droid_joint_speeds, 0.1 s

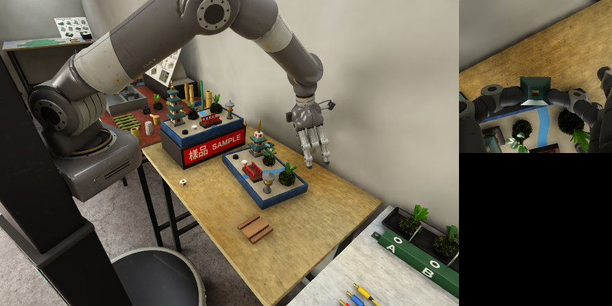R joints 64 53 40 85 -62 55 116, 592 -434 117, 14 -15 -98, -76 -65 -1, 34, tips 0 -30 158, 30 96 176, 0 27 161, -30 98 175. Torso joints 782. Base. Camera -175 -585 581, 70 44 -56, 54 -84 0

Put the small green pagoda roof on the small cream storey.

[0.23, -0.44, 0.38, 0.59, 0.12, -0.03, -0.40, 0.87, 0.000, 0.000, 0.000, 0.000, 0.000, 0.000, 0.000, 0.000, 0.000, 0.000, -0.017, 0.009, -0.005, 0.000, 0.000, 0.00]
